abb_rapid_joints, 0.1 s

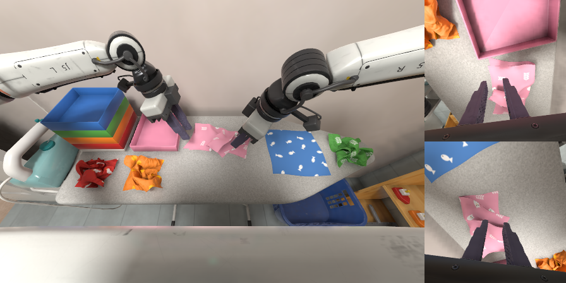R joints 120 37 -122 124 -86 51 28, 411 -85 972, 20 24 -95, -81 58 -2, 30. L joints 90 41 -89 104 -79 75 -34, 445 88 972, -3 -32 -95, 100 -9 0, 32. Torso joints 386. Base. Head 0 55. Camera 142 0 1345, 57 0 -82, 0 -100 0
T_ROB_R: MoveAbsJ [120.5,36.6,-122.4,123.7,-86.5,50.7,28.3], vmax, fine, tool0;
T_ROB_R: g_MoveTo 30.4;
T_ROB_L: MoveAbsJ [90.1,40.9,-88.9,103.7,-79.4,75.2,-33.6], vmax, fine, tool0;
T_ROB_L: g_MoveTo 31.9;
Set_torso [386.5];
Set_base [0.0,0.0,0.0];
Set_head [0.0,54.9];

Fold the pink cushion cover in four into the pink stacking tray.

T_ROB_R: MoveAbsJ [119.5,31.7,-124.8,125.0,-95.7,48.1,47.5], vmax, fine, tool0;
T_ROB_L: MoveAbsJ [87.9,40.0,-89.7,102.5,-80.7,73.4,-35.7], vmax, fine, tool0;
Set_base [-0.1,0.1,0.0];
